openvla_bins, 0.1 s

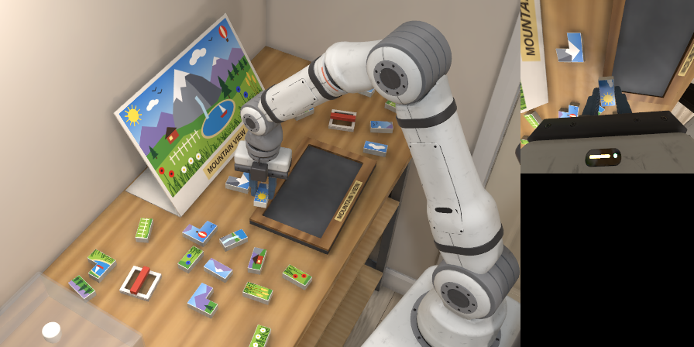R 6 38 1421, 0 69 73, 97 17 -16, 27. Base. Camera 1136, 0 -69 -73

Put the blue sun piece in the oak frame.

133 131 129 128 137 136 51 128 128 128
